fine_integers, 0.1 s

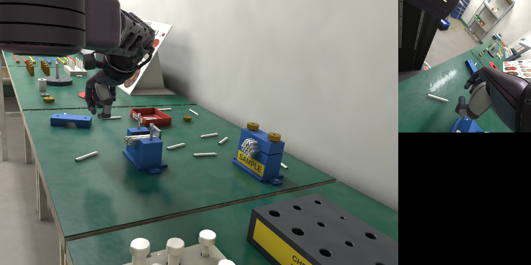R 361 36 88, -1 -1 -100, -59 80 0, 9, tips 14 24 91, 15 55 91, 6 37 62, -8 34 55, -18 33 50. Base. Camera 482 -668 312, 13 94 -32, 99 -9 11
36119,3617,8770,9789,-29781,66,910,1415,2407,9080,1474,5502,9141,550,3652,6231,-849,3366,5529,-1774,3303,4964,0,0,0

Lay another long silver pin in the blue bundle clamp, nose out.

35785,3912,6449,13340,-28460,62,898,1425,2330,9060,1472,5500,9136,470,3649,6179,-854,3364,5481,-1829,3307,4925,-4,-6,0
